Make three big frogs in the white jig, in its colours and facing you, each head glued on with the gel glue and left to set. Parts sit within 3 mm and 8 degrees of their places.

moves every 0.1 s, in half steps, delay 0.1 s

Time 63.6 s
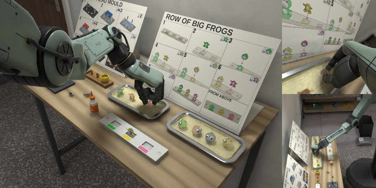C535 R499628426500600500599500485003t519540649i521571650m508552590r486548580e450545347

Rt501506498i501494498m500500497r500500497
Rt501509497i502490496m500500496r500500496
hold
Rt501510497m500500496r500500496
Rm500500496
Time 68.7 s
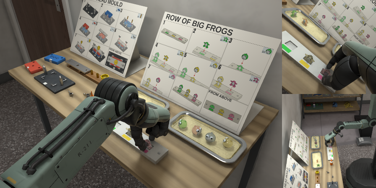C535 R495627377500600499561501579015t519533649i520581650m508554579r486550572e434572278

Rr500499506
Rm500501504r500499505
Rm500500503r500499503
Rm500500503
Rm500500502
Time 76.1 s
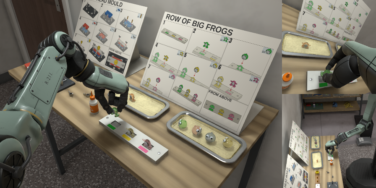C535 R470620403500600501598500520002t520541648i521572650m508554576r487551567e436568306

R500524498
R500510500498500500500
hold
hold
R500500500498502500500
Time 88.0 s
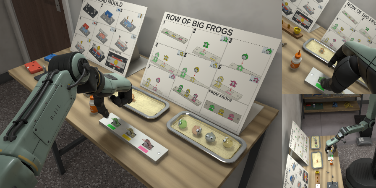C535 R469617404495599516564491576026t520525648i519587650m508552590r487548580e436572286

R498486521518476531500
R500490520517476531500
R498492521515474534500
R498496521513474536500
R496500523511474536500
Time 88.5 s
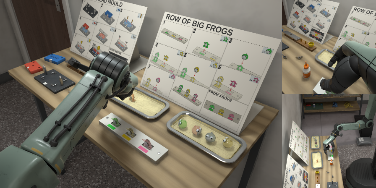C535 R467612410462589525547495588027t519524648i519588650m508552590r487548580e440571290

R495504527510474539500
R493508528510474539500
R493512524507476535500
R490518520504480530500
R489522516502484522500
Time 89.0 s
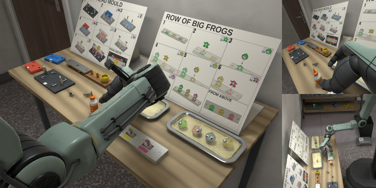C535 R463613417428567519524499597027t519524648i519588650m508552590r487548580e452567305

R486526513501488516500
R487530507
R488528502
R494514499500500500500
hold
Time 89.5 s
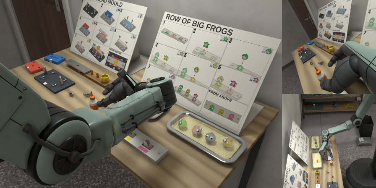C535 R460620419419557513516500599027t519524648i519588650m508552590r487548580e459562315

hold
R500502500
R496504503
R487512505
R477518507
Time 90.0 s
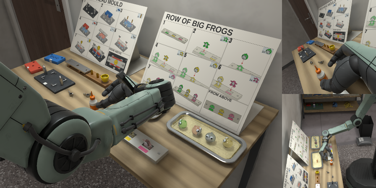C535 R458621420419557513515500599027t519524648i519588650m508552590r487548580e458562315

R473522506
R472522504
R476518503
R484512503
R492506502
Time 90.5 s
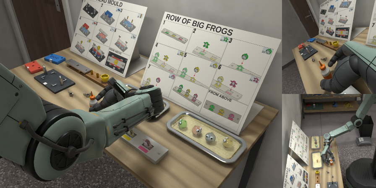C535 R452626421419557512515500599027t519524648i519588650m508552590r487548580e457562316

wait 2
Rt500503500i500498500
Rt500505500i500496500
hold
Rt500504500i501496500
Rt500503500i501496500
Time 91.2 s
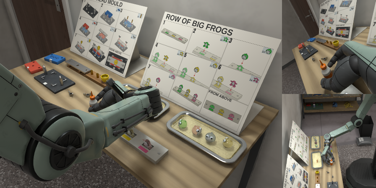C535 R452626421419557513515500599021t520528648i520585650m508552590r487548580e456562316

Rt500503500
Rt500503500i500496500
Rt500503500i500496500
Rt500503500
Rt500504500i500496500
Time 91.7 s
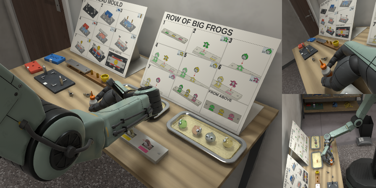C535 R452626421419557513515500599015t520532648i520580650m508552590r487548580e456562316

Ri500496500
Rt499500500i499500500
Rt500503499i501497499m500500499r500500499
Rt500508498i501493498m500500496r500500496
Rt501510498i502491498
Ri501492498m500500496r500500496
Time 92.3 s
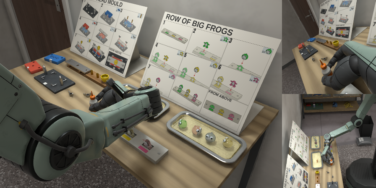C535 R452626421419557513515500599011t520534648i521577650m508552587r487549577e456562316

Rt501509498i501491498m500500496r500500497
Rm500500496r500500497
Rm500500496r500500497
R500496500t501509498m500500496r500501497
R500486500
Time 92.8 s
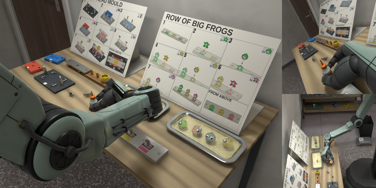C535 R452626421419557513515500599010t520535648i521577650m508552581r487549572e456562316

R500476500498500498500m500500496r500501497
R502466498497500496500
R504458497492494491500
R509456494480486480500m500502498r500501498
R515458493469480467500
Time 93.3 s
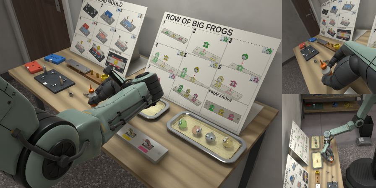C535 R452618420422562507513505599011t520535648i521577650m509552577r487550569e454564313

R518464490461478459500
R520472490460478453500
R520478488461478449500
R518482486463478446500
R518486486464480444500
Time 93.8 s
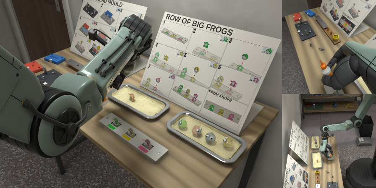C535 R459611415456584469503536593012t520535648i521577650m509554575r487551567e454559323

R518490486466482442500
R515494485469484439500
R515496483473484438500
R514498481477484437500
R514500481481486435500
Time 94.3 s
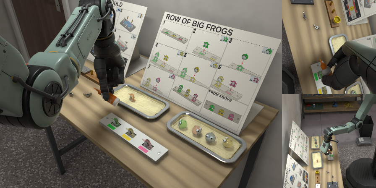C535 R466610410510581443517555582012t520535648i521577650m509554575r487551567e446555333

R516502480485486434500
R516504478491486433500
R518508476494486432500
R518508478499486433500
R516512478501486436500
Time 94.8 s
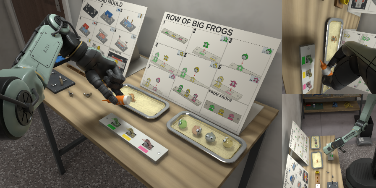C535 R474609403563550441543542580012t520535648i521577650m509554575r487551567e432560327

R516516478505488442500
R515520483506488448500
R511524485506488458500
R506528491504492477500
R505526495500496490500
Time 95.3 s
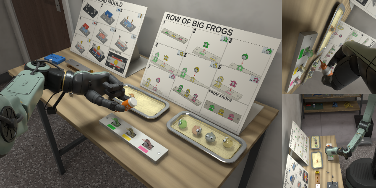C535 R479613399583522449548518586012t520535649i521577650m509554575r487551567e428562322

hold
hold
hold
hold
R498506498
R498510498
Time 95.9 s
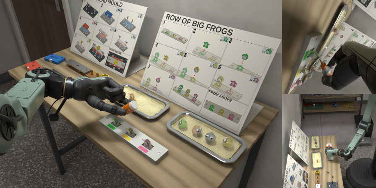C535 R479615399584521450547518586012t520535649i521577650m509554575r487551567e428562323

R498510500
R500510500
hold
hold
hold
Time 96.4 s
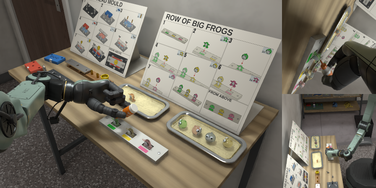C535 R479617399584520450547518586012t520535649i521577650m509554575r487551567e428561324

R505490495
R514482487
R533484469
R547492452
R545500452
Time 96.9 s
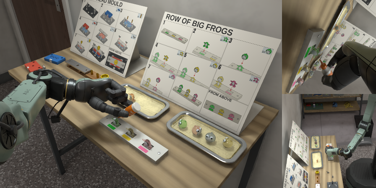C535 R482615396584521450547518586012t520535649i521577650m509554575r487551567e430564318

R537506462
R524512477
R512518487
R504512497
hold
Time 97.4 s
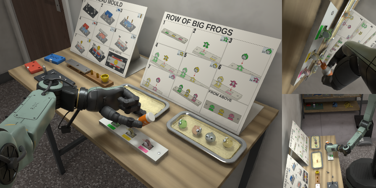C535 R491617387584521450547518586012t520535649i521577650m509554575r487551567e433567308

hold
hold
R507490493
R519480482
R536484464
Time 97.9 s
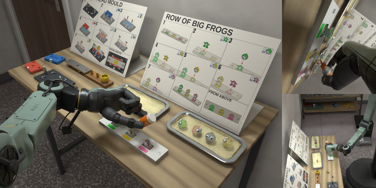C535 R492616386584521450547518586012t520535649i521577650m509554575r487551567e433568308

R547492452
R544502454
R534508467
R522514479
R512516489
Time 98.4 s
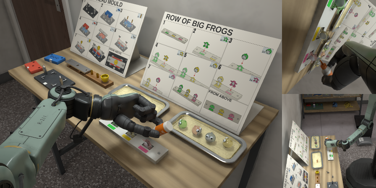C535 R503616375584521450547518586012t520535649i521577650m509554575r487551567e435570296

R503510495
R500502498502500500500
R500500500
R500500500500500500500
R500496500
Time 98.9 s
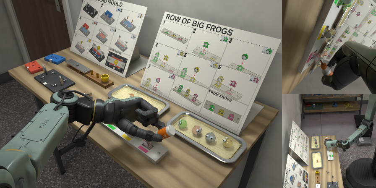C535 R504617374584521450548517586012t520535649i521577650m509554575r487551567e436571295

R498482502
R495466505499502506500
R483462516501504524500
R471466530500508543500
R461476540501508555500
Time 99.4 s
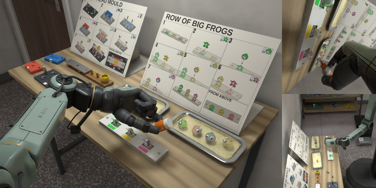C535 R501611377580531448547523585012t520535649i521577650m509554575r487551567e436571295

R457484548504508562500
R457490548507510566500
R457492548509510567500
R457494548513510567500
R457496548516510568500
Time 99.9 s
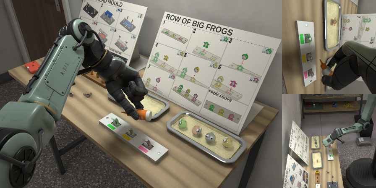C535 R487610389544572447533542584012t520535649i521577650m509554575r487551567e439567309

R458498547520510567500
R458500545521510565500
R458500543525510564500
R458500543529512564500
R459504541531512563500
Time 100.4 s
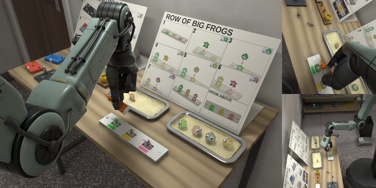C535 R473610402489592462514539591012t520535649i521577650m509554575r487551567e448563317

R459508541531514563500
R457512541535516560500
R457516539536516558500
R458524537535516554500
R462532534534516548500
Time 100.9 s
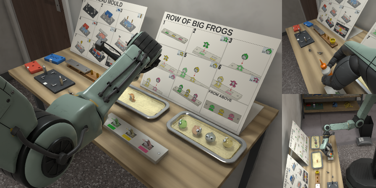C535 R457613416434575496509514599012t520535649i521577650m509554575r487551567e454564313

R471540526528516539500
R479544518520512527500
R490542510511508514500
R496536503
R500530498
